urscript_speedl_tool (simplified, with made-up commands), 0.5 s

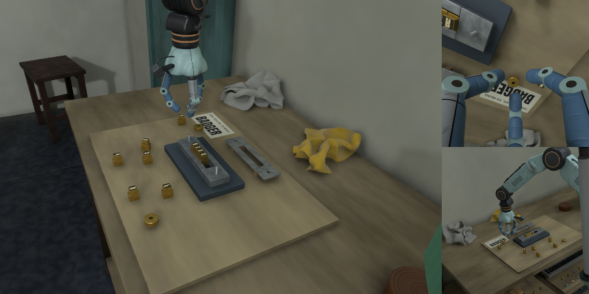R -65 357 737, 1 100 0, -41 0 91, 32, tips 0 -24 146, 21 12 146, -21 12 146. Base. Camera 449, 3 53 84, 100 -5 0

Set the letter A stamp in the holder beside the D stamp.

speedl(in_tool([-0.021, 0.125, 0.018, -0.01, -0.01, -1.73]), a=5)
rq_move(199)
set_thumb([0.000, 0.000, 0.000])
set_index([0.000, 0.000, 0.000])
set_middle([0.000, 0.000, 0.000])
set_base([0.000, 0.000, 0.000])
